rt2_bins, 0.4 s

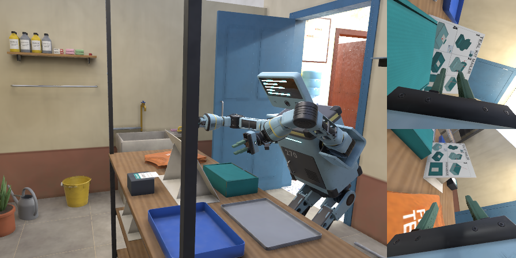R 618 -462 186, 62 75 -23, 28 6 96, 66. L 541 17 197, 95 1 -31, 31 0 95, 28. Base. Camera 1314 1261 560, -39 -90 -18, -92 39 3

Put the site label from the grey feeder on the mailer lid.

0 128 128 128 128 128 128 102 128 128 128 128 128 128 191 133 99 144
